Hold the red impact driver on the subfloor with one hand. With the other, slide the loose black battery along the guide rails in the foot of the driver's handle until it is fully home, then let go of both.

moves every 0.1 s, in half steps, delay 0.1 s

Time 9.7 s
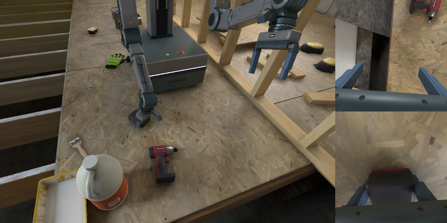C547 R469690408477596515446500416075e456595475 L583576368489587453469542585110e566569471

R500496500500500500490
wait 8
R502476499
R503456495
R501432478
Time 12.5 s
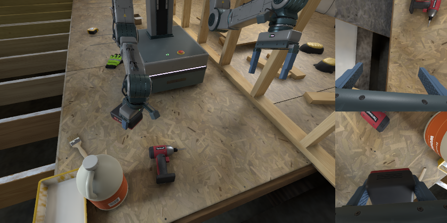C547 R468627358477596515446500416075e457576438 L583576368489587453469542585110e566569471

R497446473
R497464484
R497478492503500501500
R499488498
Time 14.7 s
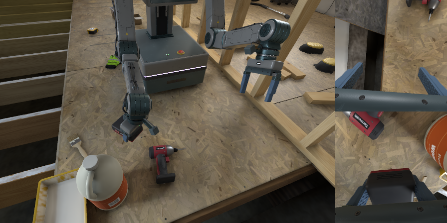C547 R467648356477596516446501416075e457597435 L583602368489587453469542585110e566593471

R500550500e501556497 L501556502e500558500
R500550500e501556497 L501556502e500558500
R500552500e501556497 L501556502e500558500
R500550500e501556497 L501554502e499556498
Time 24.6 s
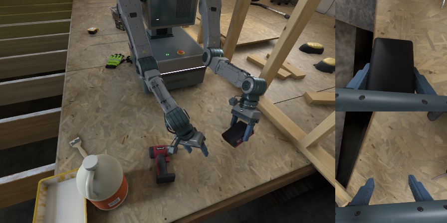C547 R534660339542590490418543537066e478611429 L582647356488587453469542585075e567616468

R371550461479442543500
R370546466483442542500
R376536470488444538500
R389530478490450533500
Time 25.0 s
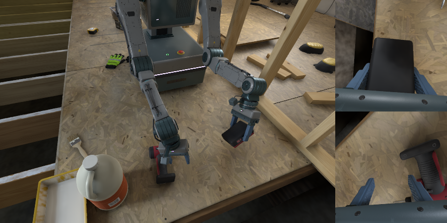C547 R514668333524596490403525505066e472607424 L582647356488587453469542585075e567616468

R410520484494460527500
R433512489496470520500
R458506493498480513500
R476502498
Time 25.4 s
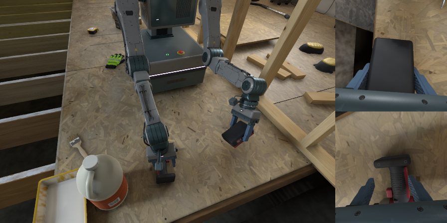C547 R502672331514599492402513486066e469605422 L582647356488587453469542585075e567616468

hold
hold
hold
hold
R500514500496500499500
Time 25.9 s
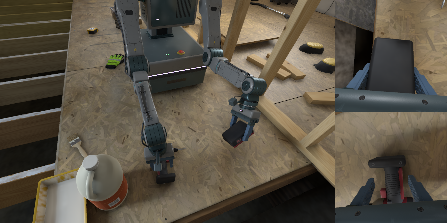C547 R500672331513599492402511484066e469605421 L582647356488587453469542585075e567616468

R502534499490500497500
R503556501486500496500
R504564501484502495500
R504562501485502494500
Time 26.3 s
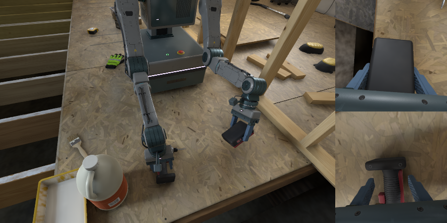C547 R501679330514598486402512483066e468608424 L582647356488587453469542585075e567616468

R505556503487502494500
R505544503490500495500
R505528503
R503516501496500499500
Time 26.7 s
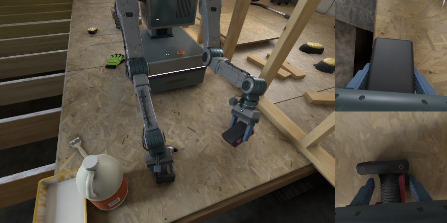C547 R501688331517597481402514483066e468610425 L582647356488587453469542585075e567616468

hold
hold
R500496500500500500460
R501494502500500500460
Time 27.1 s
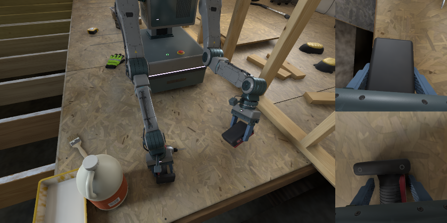C547 R501689331517596480402513483066e468610425 L582647356488587453469542585075e567616468

R501494502500500500460
hold
hold
hold
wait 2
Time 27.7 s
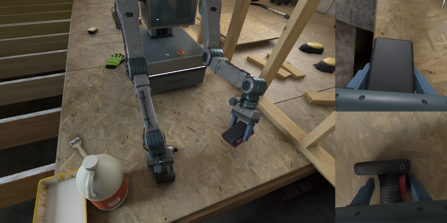C547 R502689331517597480402513483066e468610425 L582647356488587453469542585075e567616468

hold
R500496500500500500460
R500494500500500500490
R500494500500500500490
R500494500498500501490
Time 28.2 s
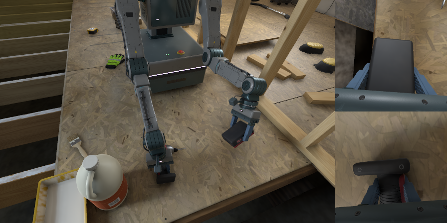C547 R502689331517597480402513483040e468610425 L582647356488587453469542585075e567616468

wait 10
R506490498496496499500 L497494503500494506500
R513486494491490499500 L493496504501488516500
R524478490484482497500 L490500508503480528500
R537472483477474495500 L489500510505474539500
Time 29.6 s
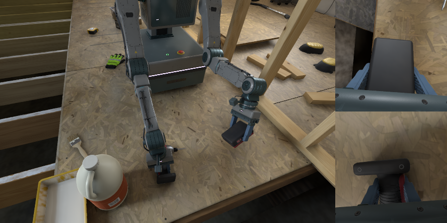C547 R503689330518596479403513480040e468611426 L581647357486587453464540584075e568616469

R553464482471466491500 L485500511507468546500
R569456481466458488500 L486498513511464551500
R581454489465452484500 L484496516512462555500
R589448495464450482500 L484494516515462558500
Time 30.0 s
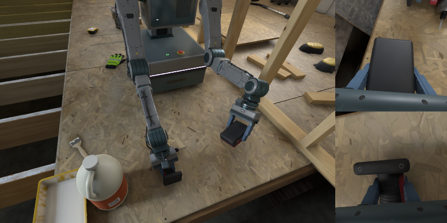C547 R511685328527591468410513459040e469615430 L579649358473584453442524578075e571617470

R594448502465452478500 L484492516517462557500
R599452511466452476500 L488488515519464557500
R602454520468452475500 L489486517522464558500
R603456530469450472500 L491482516522464558500
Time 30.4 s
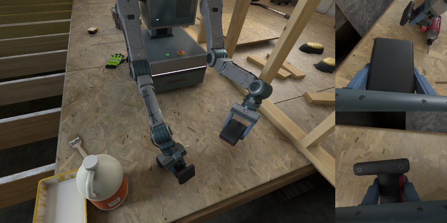C547 R526678328547580462426513434040e471618433 L576649360457578454424496565075e575618472

R603456541471450470500 L493480517524466557500
R601456550473450469500 L493476517524468557500
R598458560474450467500 L496474518526470557500
R592460566478452467500 L498476518527472554500
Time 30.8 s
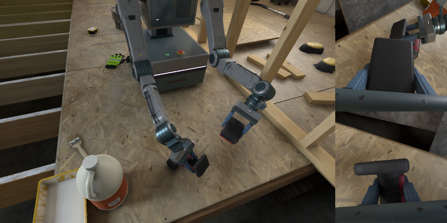C547 R542673334568565467449510415040e474620436 L575647363443568454419464547075e580619474

R578464567483458470500 L493490517524476545500
R563470561487464473500 L490508514518482534500
R546476550490472478500 L487524511510488522500
R533480535492480484500 L486528509
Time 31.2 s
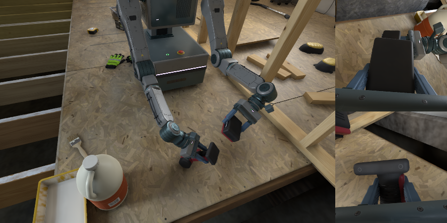C547 R555668345585549480473508404040e475621438 L574647365433559454426439530075e581621476

R518484521 L489518506
R508488512 L495508504
R502492506499498498500
hold
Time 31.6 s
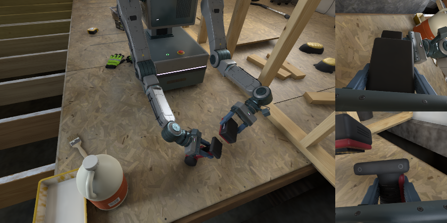C547 R557667348588545484478507403040e476621438 L572651366432557454428437529075e581622477

hold
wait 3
L500490500
L501488502
hold
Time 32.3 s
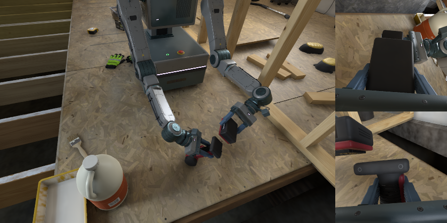C547 R557667348588545484479507403040e476621438 L572651366432557454427437529075e581622477

hold
hold
L496500495499502503500
L490506489499502504500
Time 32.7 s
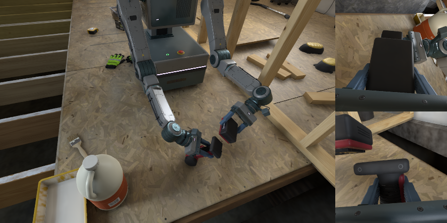C547 R557667348588545484479507403040e476621438 L572651366432557454428437529075e581622477

L482512479498502507500
L477510470
L476506460497500505500
L478500453
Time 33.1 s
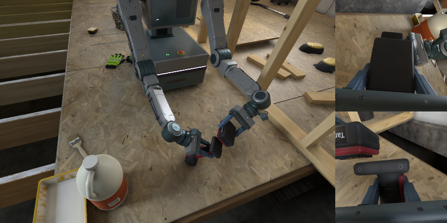C547 R557667348588545484479507403040e476621438 L569653362430555455430435530075e580618473

L478492448
L478490446
L480488448
L481488451
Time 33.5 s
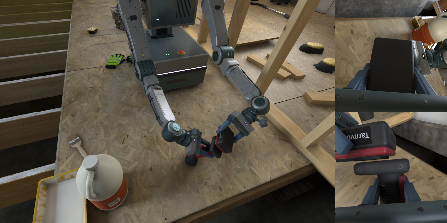C547 R557667348588545484479507403040e476621438 L565654352430554454430435530075e580608464

L485488461
L487488468
L491490480
L496490487
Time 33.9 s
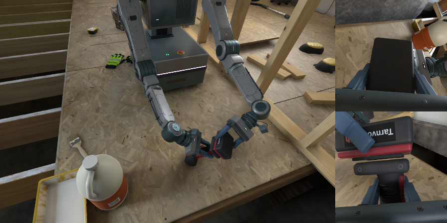C547 R557667348588545484479507403040e476621438 L563653347430554454430435530075e581596457

L494496496
L494498502
L491504505
L487508506
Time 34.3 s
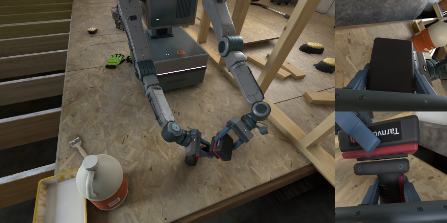C547 R557667348588545484478508403040e476621438 L563653347430554454430435530075e581593455

L484512508
R503492501 L482514508
L482514508
L486510509
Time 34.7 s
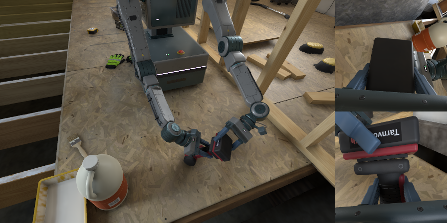C547 R556668348588545484478508403040e476621438 L562654347430554454430435530075e581593455

L491504505
L497498503
L503492501
L506486500
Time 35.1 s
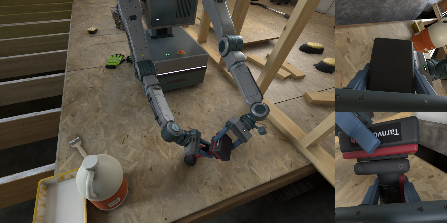C547 R556668348588545484478508403040e475621438 L562654347429554454431434530075e581592454

L508482499
L508478499
R503490501
hold
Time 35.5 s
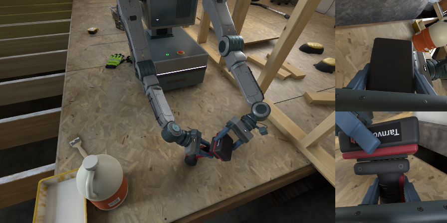C547 R558668348588544484478509403040e476621438 L563654347430555455430435530075e581592454

L504482501
hold
hold
hold
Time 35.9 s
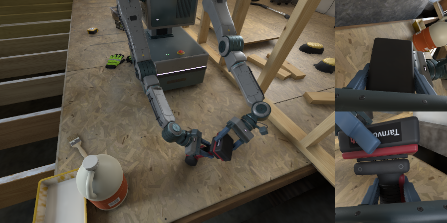C547 R558667348588544484478508403040e476621438 L563654346430555455430436530075e582591454

L501486504499500503535
L499488504
hold
hold
L506480506
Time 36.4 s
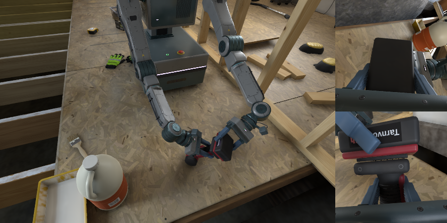C547 R557668348588545484478508403040e476621438 L563652346430554454430436531093e582591454

L513474508
L523450507
R499484496 L531434504
R490488491501504504500 L535428505
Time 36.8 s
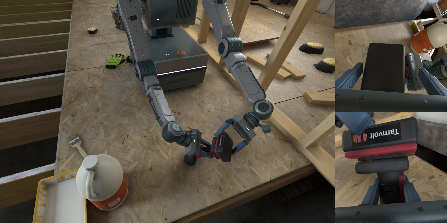C547 R557668348588545484479507403040e476621438 L566649347429554454430435530110e582596457

R481494481503510508500 L535426503
R464500468508518516500 L530436502
R449504456509524520500 L522450503
R429510446513532527500 L513466502
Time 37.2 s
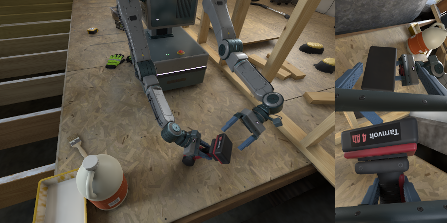C547 R554669345584550480472508404040e475621437 L571639347429554454430435530110e584597458

R412512441517538532500
R398516442523544537500
R386520446527548537500
R378524453530550538500
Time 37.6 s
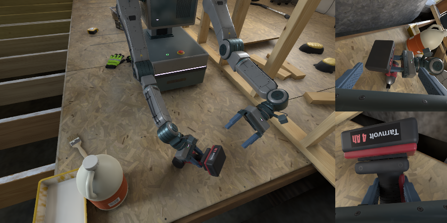C547 R541674336568567470452511413040e472620435 L572636347429554455430435530110e585597458

R376526464531550536500
R378528476535550535500
R381528485536550532500
R391526497537546528500
